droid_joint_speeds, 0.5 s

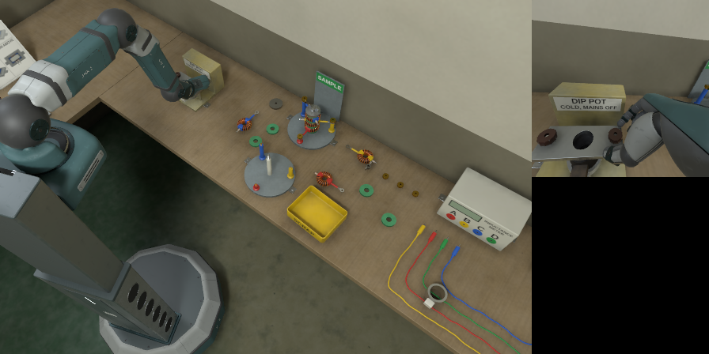R joints 8 86 82 -36 49, 683 -57 88, 41 40 -82, 70 -72 0, 27, tips 15 18 124, 15 75 126, 6 44 74. Torso joints 937. Base. Camera -320 -703 1279, 49 19 -85, 29 -95 -5

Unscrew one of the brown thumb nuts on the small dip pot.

[0.00, 0.00, 0.00, 0.00, 0.00, 0.85, 0.001, 0.017, -0.001, 0.000, -0.019, 0.000, 0.000, 0.000, 0.000, 0.000, 0.000, 0.000, 0.000]
